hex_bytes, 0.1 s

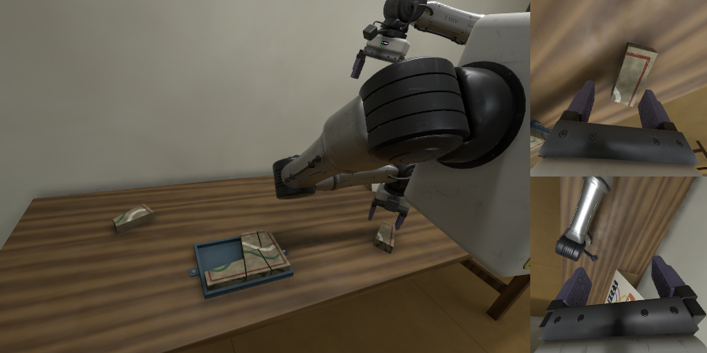R 305 69 753, -15 99 -1, -75 -11 65, 94. L 423 459 654, -1 100 -1, 90 0 -44, 69. Base. Camera 536, 5 47 88, 99 -10 0

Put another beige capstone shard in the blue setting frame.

80080080080080080000083283A81580F80081B43A800800800
